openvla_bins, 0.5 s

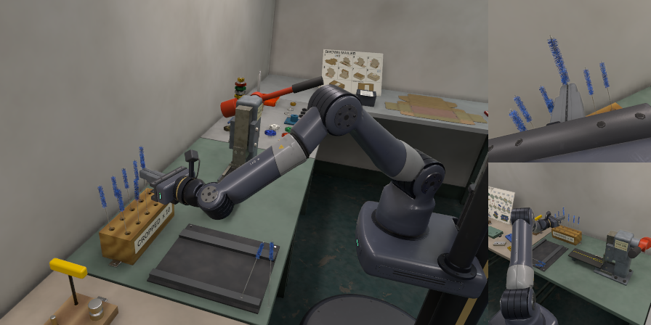R -252 29 908, -84 -26 47, 54 -36 76, 1. Base. Camera 660, 6 -89 -46

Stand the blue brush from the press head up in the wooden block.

125 170 150 128 128 128 0 128 128 128
